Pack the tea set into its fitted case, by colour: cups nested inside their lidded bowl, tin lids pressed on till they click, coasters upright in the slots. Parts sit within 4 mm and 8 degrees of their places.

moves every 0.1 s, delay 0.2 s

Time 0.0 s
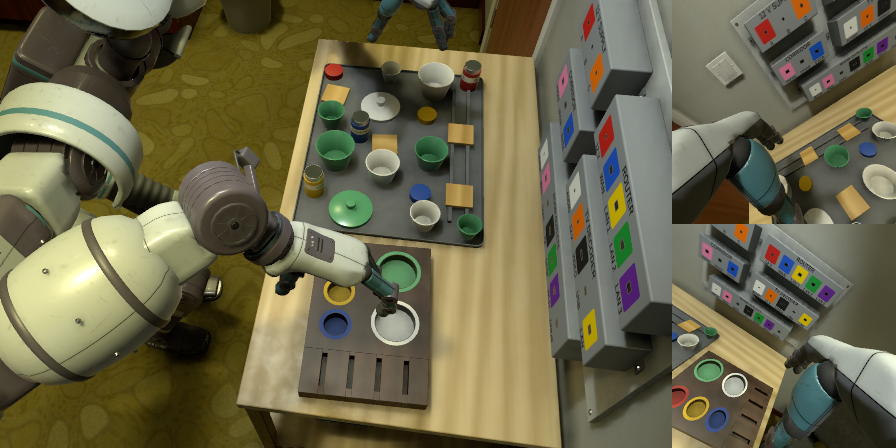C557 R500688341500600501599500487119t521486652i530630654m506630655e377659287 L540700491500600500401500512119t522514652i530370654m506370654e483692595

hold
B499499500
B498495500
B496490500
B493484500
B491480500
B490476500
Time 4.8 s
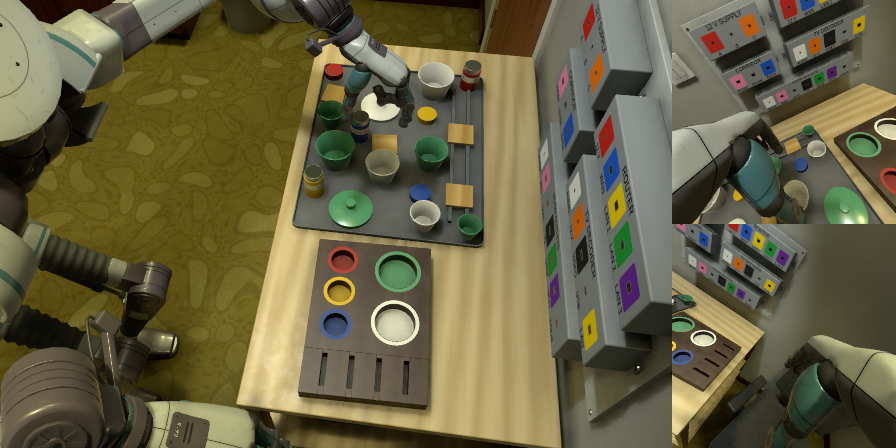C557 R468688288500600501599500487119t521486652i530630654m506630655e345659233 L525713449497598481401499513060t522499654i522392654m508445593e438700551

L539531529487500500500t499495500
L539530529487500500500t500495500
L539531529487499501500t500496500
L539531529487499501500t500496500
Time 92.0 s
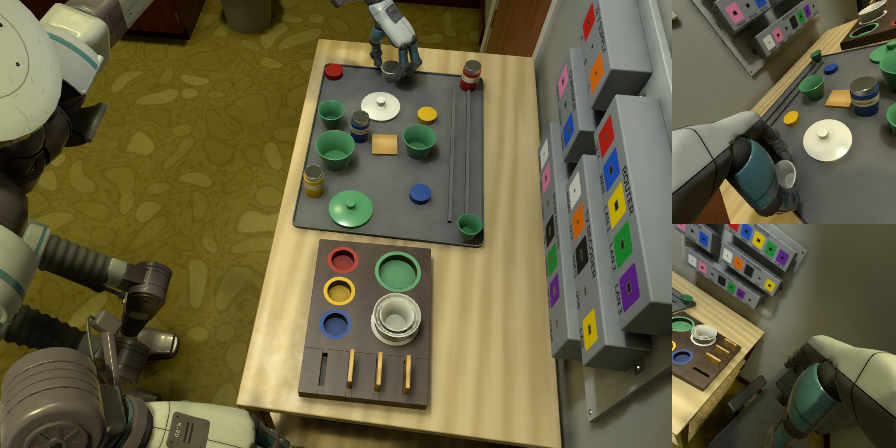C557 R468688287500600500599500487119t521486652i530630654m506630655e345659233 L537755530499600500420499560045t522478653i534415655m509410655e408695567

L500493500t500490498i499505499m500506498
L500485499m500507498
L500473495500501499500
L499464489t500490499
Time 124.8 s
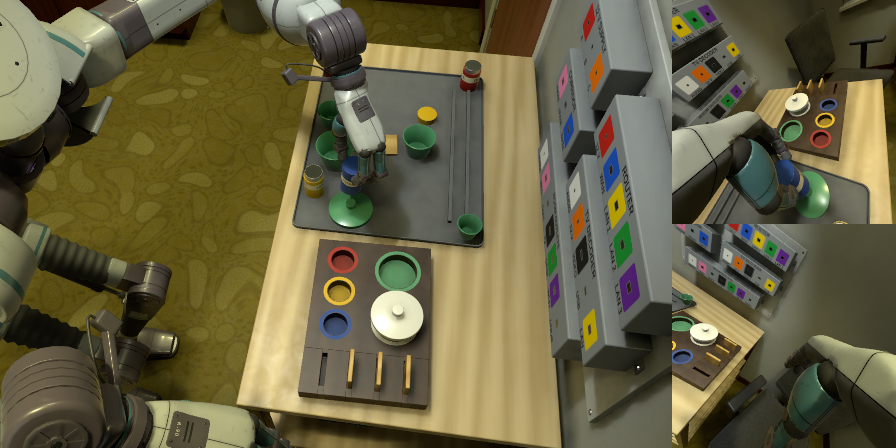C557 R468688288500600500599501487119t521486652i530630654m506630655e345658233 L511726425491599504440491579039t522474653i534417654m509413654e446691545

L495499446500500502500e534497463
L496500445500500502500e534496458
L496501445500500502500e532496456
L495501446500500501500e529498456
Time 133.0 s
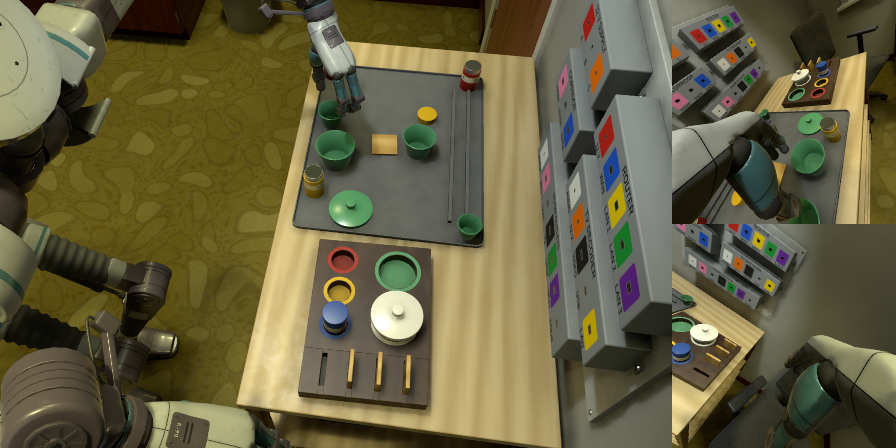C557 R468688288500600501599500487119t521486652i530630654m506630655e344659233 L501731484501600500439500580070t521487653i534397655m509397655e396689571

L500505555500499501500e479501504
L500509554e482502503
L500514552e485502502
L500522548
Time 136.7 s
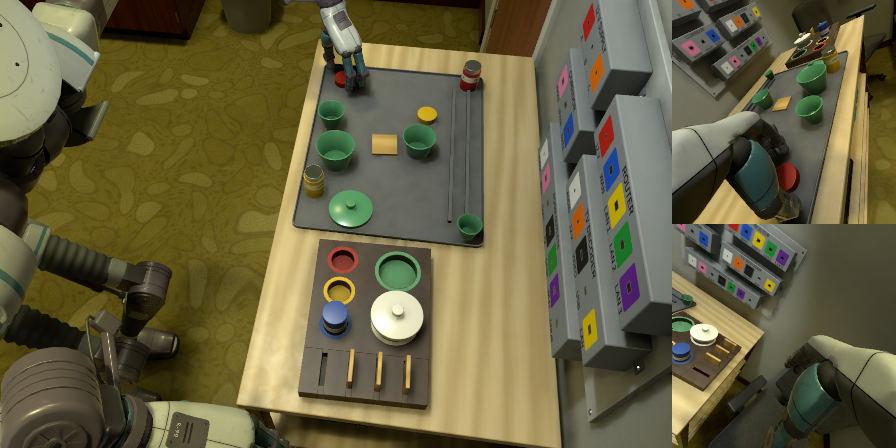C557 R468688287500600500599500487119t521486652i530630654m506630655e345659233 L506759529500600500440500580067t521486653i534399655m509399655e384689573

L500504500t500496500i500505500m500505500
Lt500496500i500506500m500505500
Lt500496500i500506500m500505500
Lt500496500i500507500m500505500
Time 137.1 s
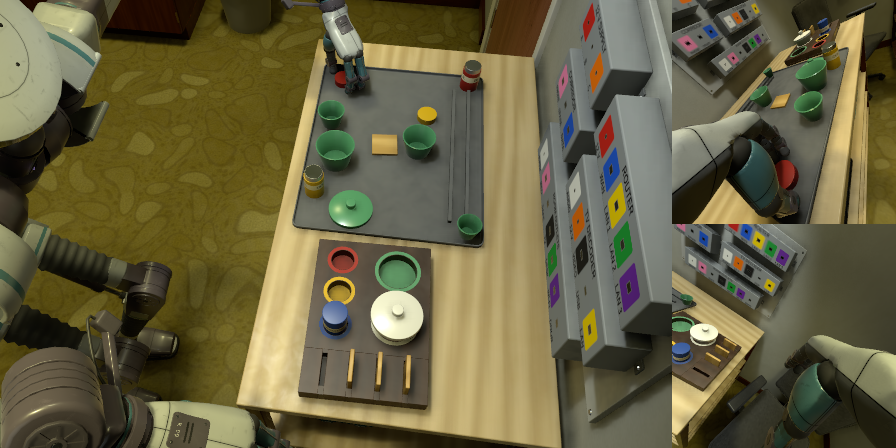C557 R468688287500600500599500487119t521486652i530630654m506630655e345659233 L507761529499600500440499580056t521481653i534404655m509405655e386690572

Lt500496500i500507500m500505500
Lt500496500i500507500m500505500
Lt500495500i500507500m500505500
Lt500500499i500507500m500501500
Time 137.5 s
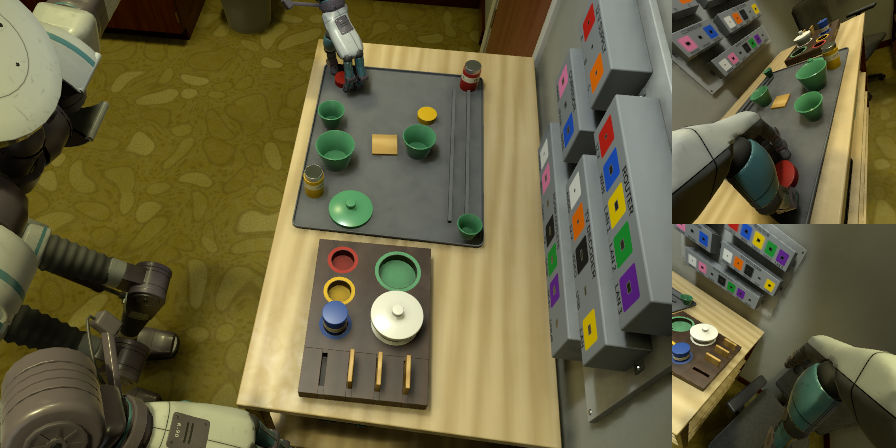C557 R468688287500600500599500487119t521486652i530630654m506630655e345659233 L507761529499600500440500580045t522477654i534412655m509411655e386690572

Li500507500
Lt500497499i499503499m500502499
Lt500491500i499503499m500504499
Lt501487499i499503499m500505499
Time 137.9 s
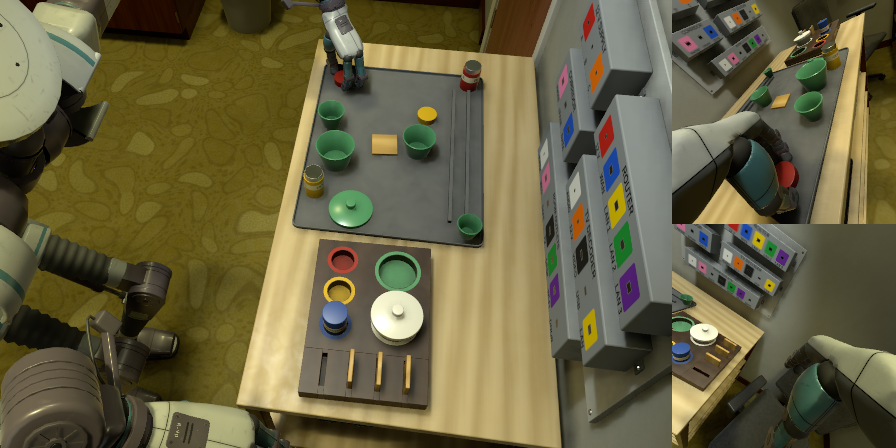C557 R468688287500600500599500487119t521486652i530630654m506630655e345659233 L507761529499600500440500580042t521478653i534418656m509413655e386690572

L500499500t501490499m500503499
L500494500
L502488500500499500500t501492499m500504499
L508480500500496501500
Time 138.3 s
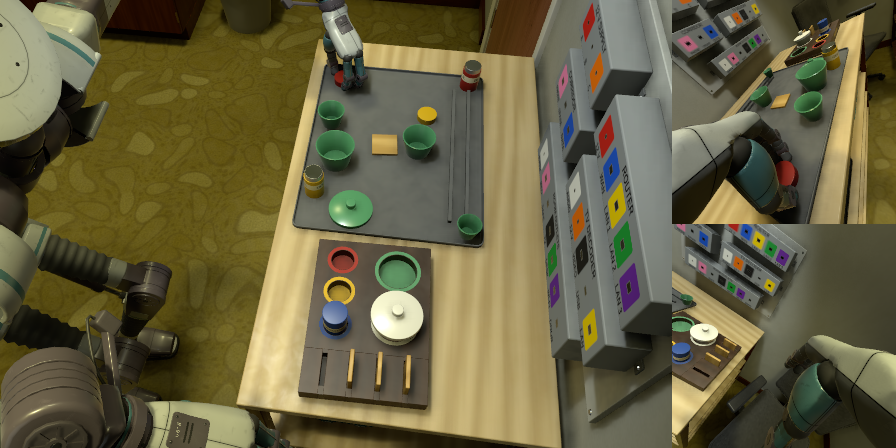C557 R468688288500600500599500487119t521486652i530630654m506630655e345659233 L507761529499600500440499580039t522475653i534417655m509413655e386690572

L517476499500493502500
L531476498500491503500
L542479498500488504500
L549484498500487505500
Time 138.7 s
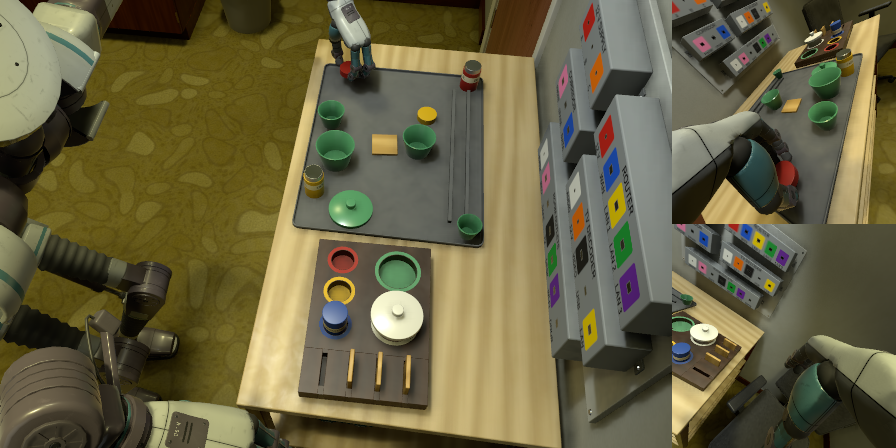C557 R468688288500600500599500487119t521486652i530630654m506630655e345659233 L512752528497600500434498575039t522475653i534417655m509414655e388690572

L551487498500487504500t500491498i499505498e547502488
L551489497500486504500t500490498i499506498m500505498e547500485
L551490498501486503500t500489498e546500483
L552494498501486503500e548500480
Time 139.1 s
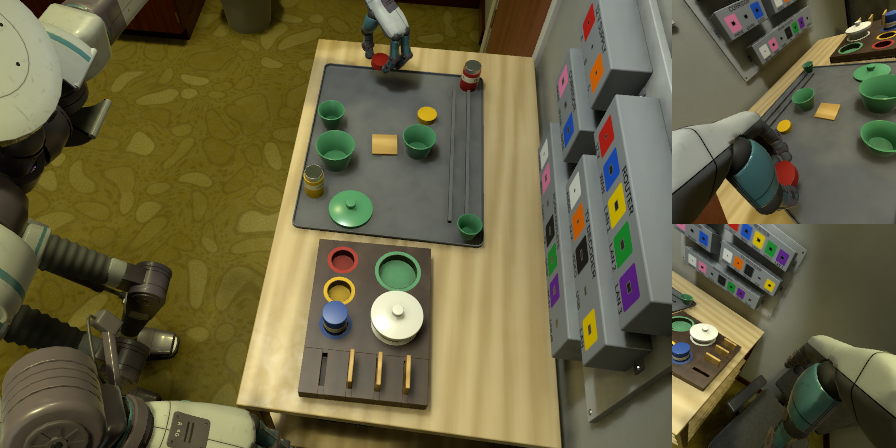C557 R468688288500600500599500487119t521486652i530630654m506630655e345658233 L533745527490599498421494561039t522475653i534417655m509414655e406692568

L552494498501486503500e546497478
L552494497501487504500e549497473
L552494498501487504500e547495470
L552495498500486503500
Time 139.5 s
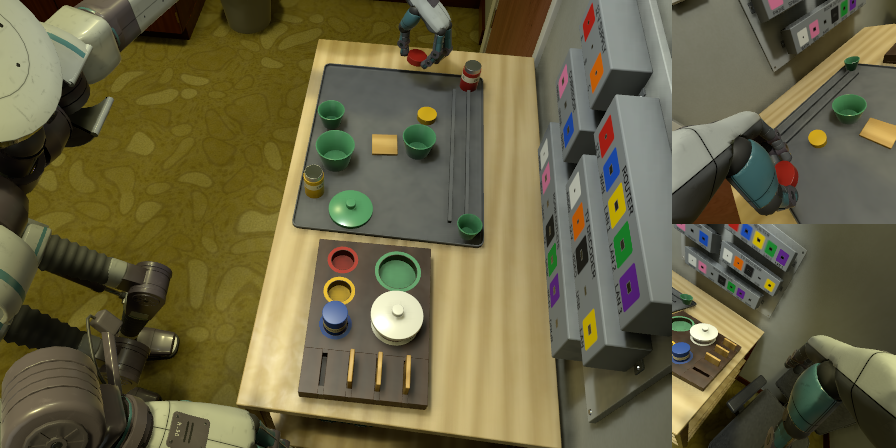C557 R468688288500600500599500487119t521486652i530630654m506630655e345659233 L555742526484599495411488543039t521475653i534418655m509414654e427691559

L551495498501486503500
L549495498501488503500
L544497499501489502500
L531502499501492501500
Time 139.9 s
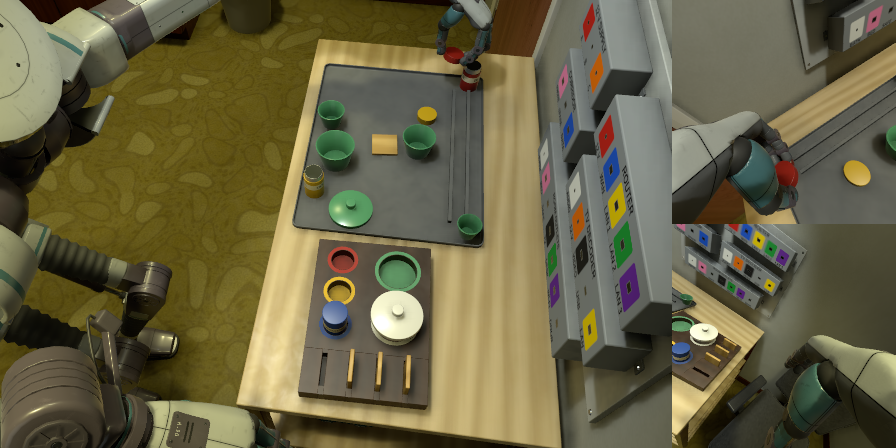C557 R468688288500600500599500487119t521486652i530630654m506630655e345659233 L577739525479597490405482525039t521475653i534418655m509414654e449690543

L517505500502495500500
L507504501
hold
hold
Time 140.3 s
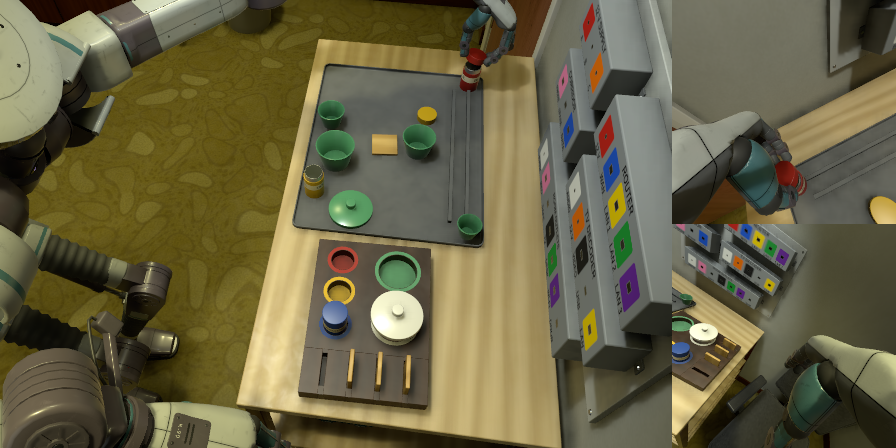C557 R468688287500600500599501487119t521486652i530630654m506630655e345659233 L588740524478597488403479515039t521475653i534418655m509414654e463689528

hold
L501503500500500500500
L500505500
L500506500499500500500
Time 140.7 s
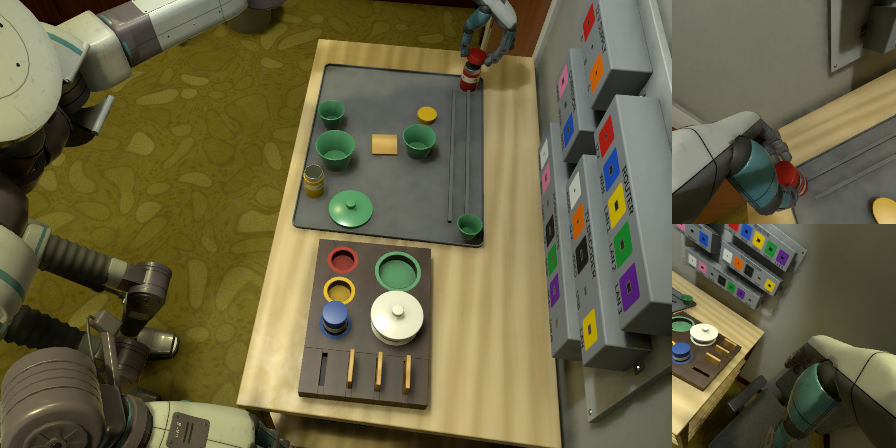C557 R468688287500600500599500487119t521486652i530630654m506630655e345659233 L588740524478597489403480514039t521475653i534418655m509414654e463689528

L500505500
L500504500
L500503499
L498503499
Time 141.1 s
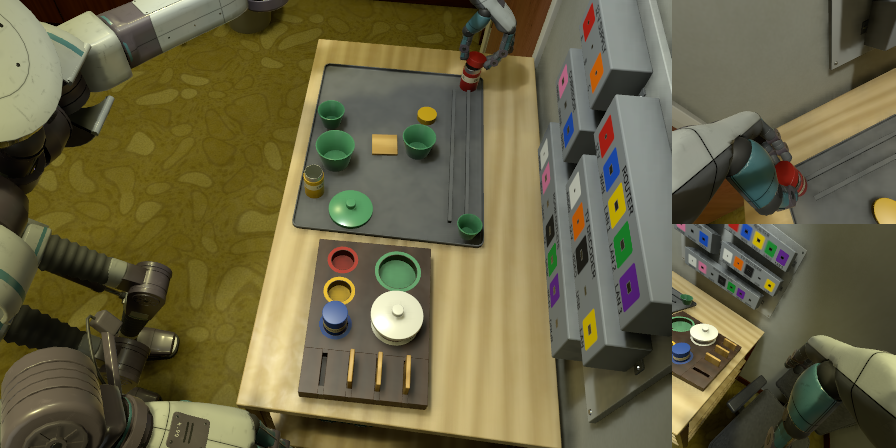C557 R468688288500600500599500487119t521486652i530630654m506630655e345659233 L588742524478597488403480514039t521475653i534418655m509414654e463690528

L497503499e498497504
L497502499
L498501499501500498500
L498503499503500495500
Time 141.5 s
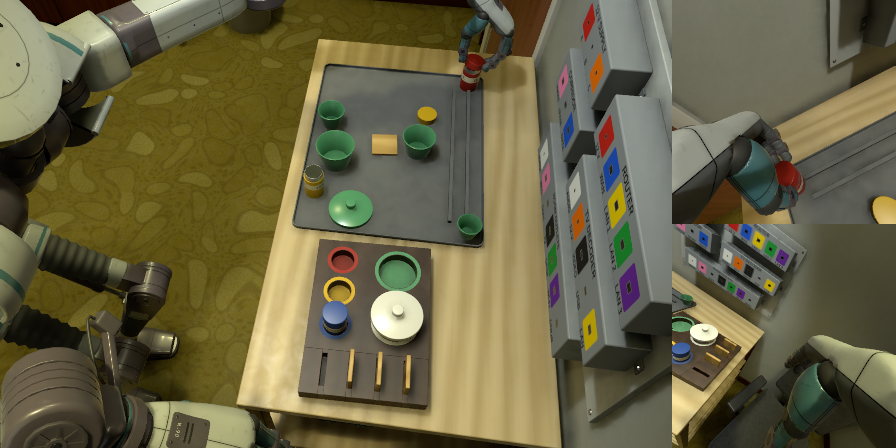C557 R468688288500600500599500487119t521486652i530630654m506630655e345659233 L588744524478597488403480514039t521475653i534418655m509414654e462690529

L497503499504500493500
L496503499504500492500
L496503499504500491500
L497503498504500491500
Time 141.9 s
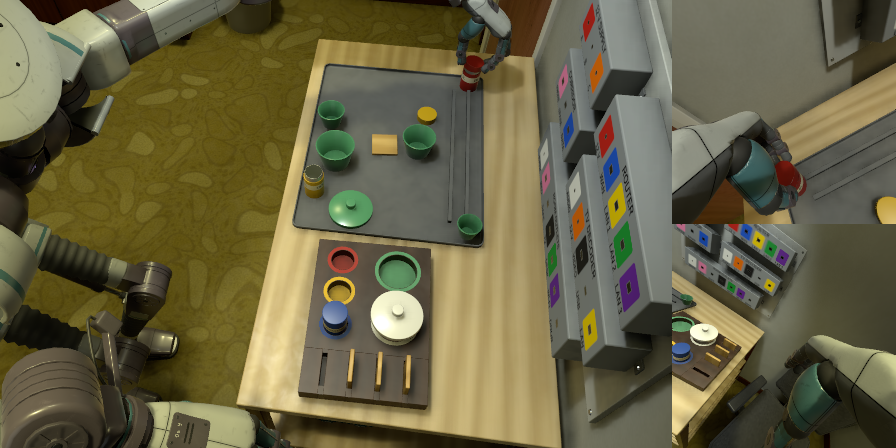C557 R468688287500600501599500487119t521486652i530630654m506630655e345659233 L587745523486599493402487514039t521475653i534418655m509414654e457690535

L497503498504500492500
L498502499502500495500t502489499i500505499
hold
hold
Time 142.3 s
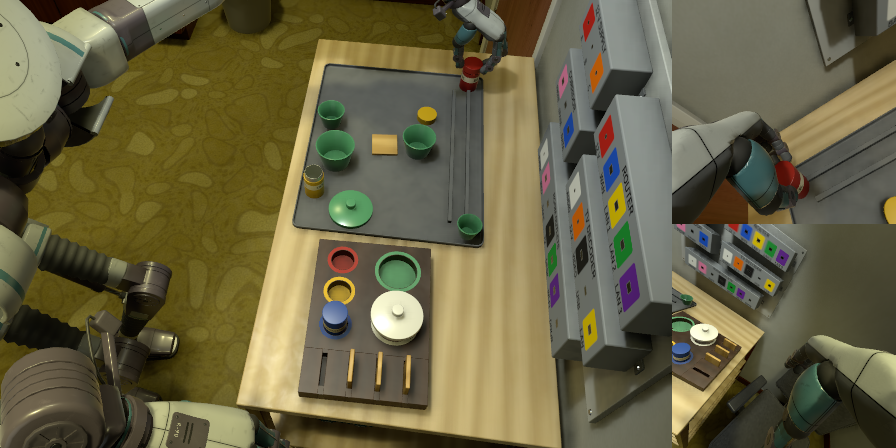C557 R468688287500600501599500487119t521486652i530630654m506630655e345659233 L586746523498600499401498513039t521475653i534418655m509414654e450691543

hold
Lt500492499i499504499m500504499
Lt500497500i500501500m500501500
Lt500501500i500499500m500499500
hold
Lt500501500i500499500m500499500
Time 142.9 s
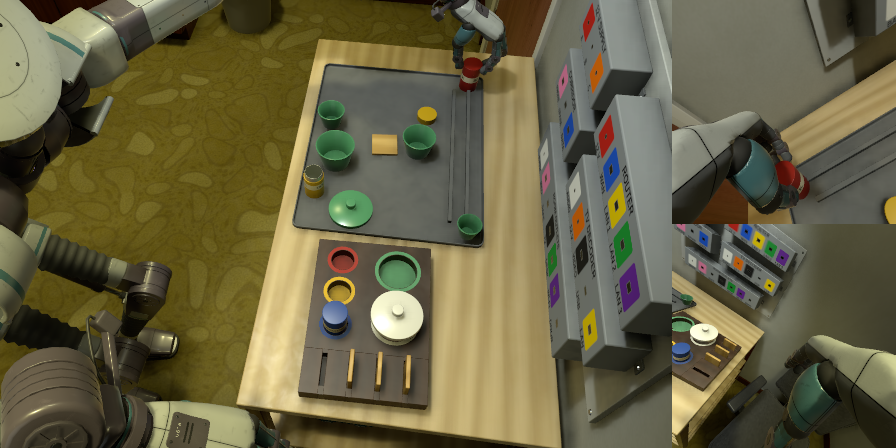C557 R468688287500600500599500487119t521486652i530630654m506630655e345659233 L586746523499600499401499513039t522476654i534417655m509414654e449692543

Li500499500m500499500
Lt500503500i500497500m500497500
Lt500506500i500492500m500493500
Lt500508500i500487500m500490500
Lt500507500i499487500m500490500
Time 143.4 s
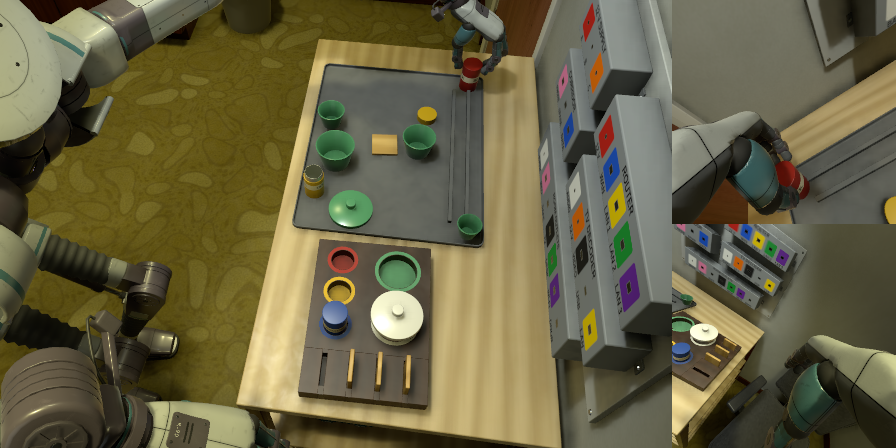C557 R468688287500600500599500487119t521486652i530630654m506630655e345659233 L586746523499600499401499513045t522478654i534414655m509411654e449692543

Lt500504500
Lt500500499
hold
hold
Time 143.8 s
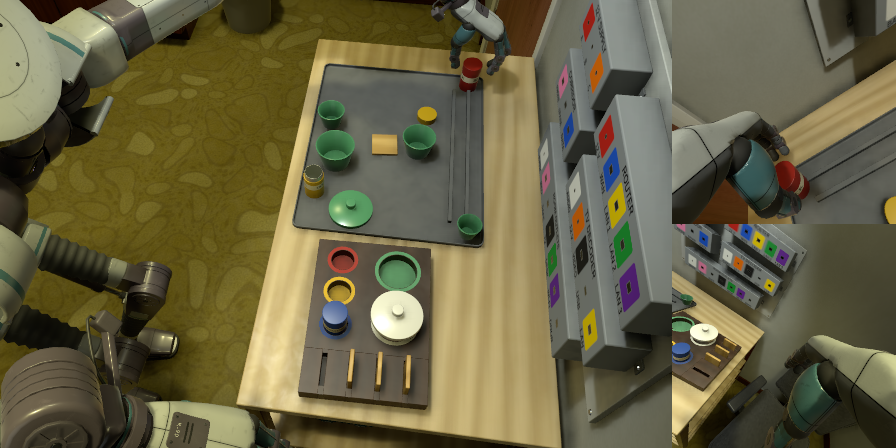C557 R468688287500600500599500487119t521486652i530630654m506630655e345659233 L586746523499600499401499513065t522485654i533400655m509400655e449692543

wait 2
L500495500501500499500
L500490500
L497488500
L492490501
L484494502
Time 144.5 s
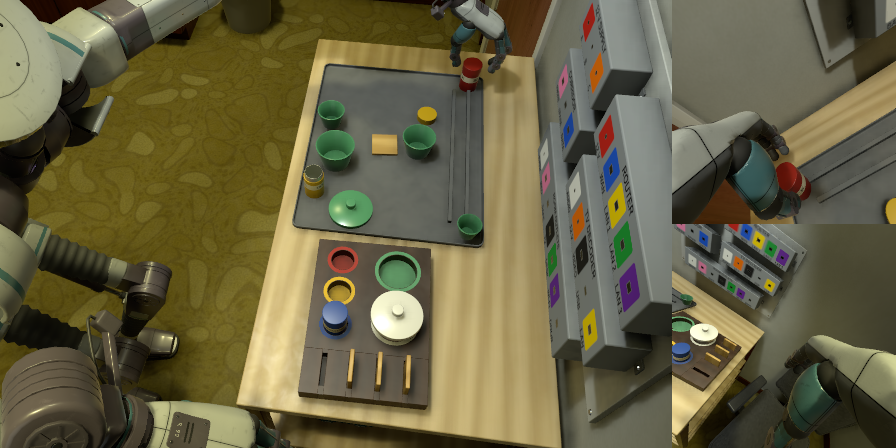C557 R468688288500600500599500487119t521486652i530630654m506630655e345659233 L586745523500600500401500513064t522484653i533400655m509400655e448691544

L477498503
L478501504e481497515
L483503502
L491505500
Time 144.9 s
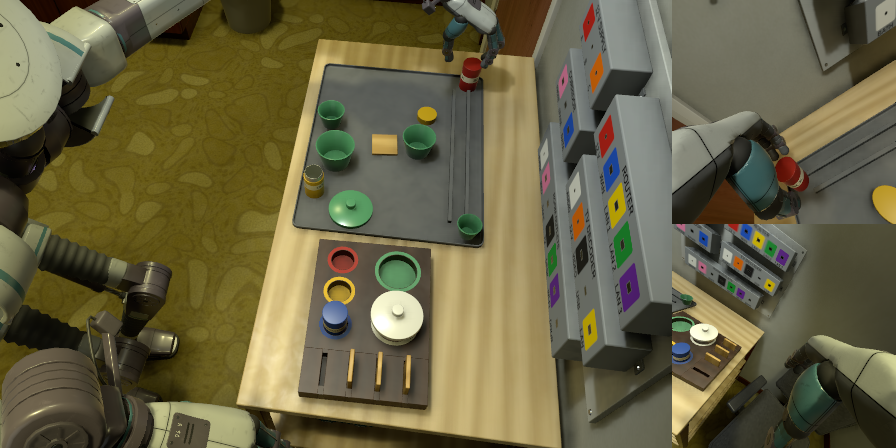C557 R468688287500600501599500487119t521486652i530630654m506630655e345659233 L580741524500600500401500513064t522484653i533400655m509400655e442690549

L498507500500500501500
L501508500
L500511500
L500515500
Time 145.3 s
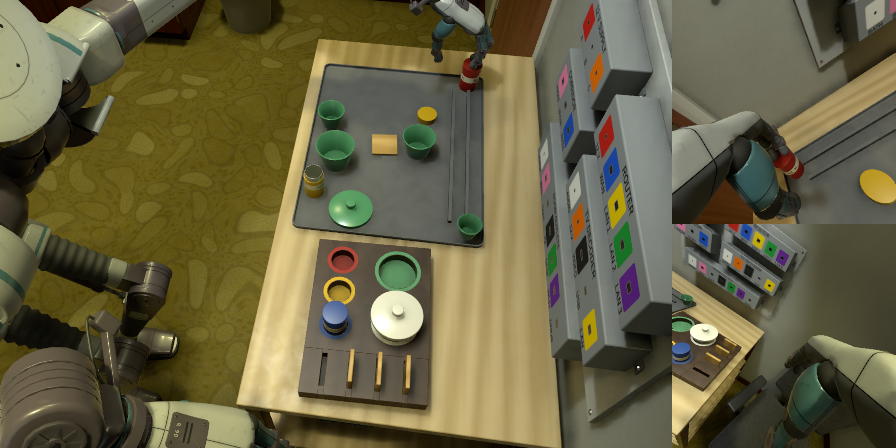C557 R468688287500600501599500487119t521486652i530630654m506630655e345659233 L575742525500600500401500513063t522484653i533401655m509400654e438690552

L500518501i501499500
hold
L501516501i501498500
L501512501i501498500m501498502
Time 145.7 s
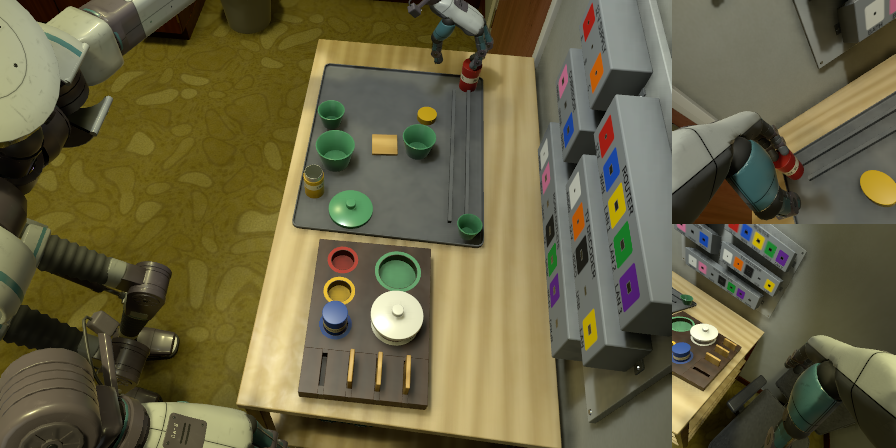C557 R467688287500600501599500487119t521486652i530630654m506630655e345659233 L575743524502600500401503513063t522484653i533401655m509401654e438691552

L501506501i501497500
L501501500
L502496499
L508494498
